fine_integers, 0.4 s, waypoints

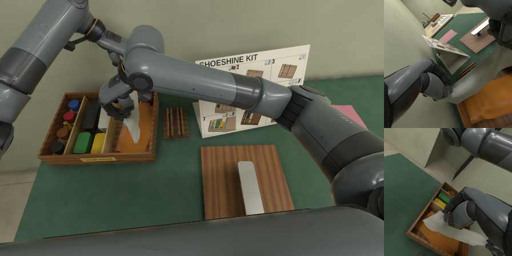R 441 156 236, 0 -1 -100, 5 100 -1, 0, tips 17 44 121, 24 56 125, 6 53 123, -14 42 56. L 623 155 232, 0 0 -100, 4 100 0, 0, tips 18 -43 122, 24 -56 124, 6 -53 124, -14 -43 57. Base. Head -6 58. Camera 118 -7 660, 52 -5 -85, -10 -100 0
44121,15552,23646,-800,-31374,165,0,1689,4410,12082,2425,5557,12476,560,5267,12333,-1352,4241,5618,62330,15486,23223,662,31379,74,0,1768,-4311,12182,2433,-5624,12421,560,-5337,12362,-1353,-4256,5670,0,0,0,-994,10177

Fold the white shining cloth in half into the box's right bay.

44526,15061,22521,-945,-31372,25,0,2018,6121,11281,2336,4185,11905,560,4343,11825,-1339,4228,5649,62691,14503,21106,802,31388,-56,0,2030,-6274,11265,2337,-4461,11956,560,-4394,11872,-1342,-4260,5661,28,0,-5,-965,10176
